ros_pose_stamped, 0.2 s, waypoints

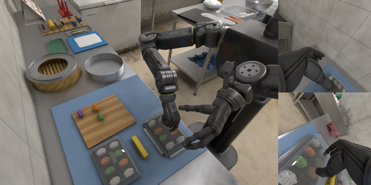R 458 -58 80, 32 -3 -95, 6 100 -1, 26, tips 13 13 104, 13 65 105, 6 38 53, -8 36 47, -18 35 43. L 545 59 315, 65 -59 -48, -61 -78 14, 81, tips 13 10 103, 18 -89 104, 3 -90 105, -11 -90 102, -24 -88 86. Camera 772 182 671, -40 -57 -72, -82 57 0
right_pose: {position: {x: 0.4578, y: -0.0582, z: 0.0799}, orientation: {x: 0.028, y: 0.986, z: -0.008, w: 0.161}}
right_gripper: {position: 0.0255}
right_thumb: {thumb_x: 0.0127, thumb_y: 0.0129, thumb_z: 0.1044}
right_index: {index_x: 0.0130, index_y: 0.0646, index_z: 0.1052}
right_middle: {middle_x: 0.0055, middle_y: 0.0376, middle_z: 0.0529}
right_ring: {ring_x: -0.0083, ring_y: 0.0356, ring_z: 0.0471}
right_little: {little_x: -0.0183, little_y: 0.0355, little_z: 0.0428}
left_pose: {position: {x: 0.5452, y: 0.0592, z: 0.3149}, orientation: {x: 0.824, y: -0.244, z: 0.461, w: 0.222}}
left_gripper: {position: 0.0806}
left_thumb: {thumb_x: 0.0127, thumb_y: 0.0103, thumb_z: 0.1033}
left_index: {index_x: 0.0177, index_y: -0.0890, index_z: 0.1043}
left_middle: {middle_x: 0.0033, middle_y: -0.0895, middle_z: 0.1053}
left_ring: {ring_x: -0.0105, ring_y: -0.0901, ring_z: 0.1021}
left_little: {little_x: -0.0236, little_y: -0.0879, little_z: 0.0857}

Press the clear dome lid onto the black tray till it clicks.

right_pose: {position: {x: 0.4578, y: -0.0583, z: 0.0706}, orientation: {x: 0.028, y: 0.986, z: -0.003, w: 0.166}}
right_gripper: {position: 0.0112}
right_thumb: {thumb_x: 0.0134, thumb_y: 0.0252, thumb_z: 0.1033}
right_index: {index_x: 0.0139, index_y: 0.0535, index_z: 0.1039}
right_ring: {ring_x: -0.0084, ring_y: 0.0353, ring_z: 0.0472}
right_little: {little_x: -0.0179, little_y: 0.0350, little_z: 0.0428}
left_pose: {position: {x: 0.5451, y: 0.0586, z: 0.3150}, orientation: {x: 0.824, y: -0.244, z: 0.462, w: 0.222}}
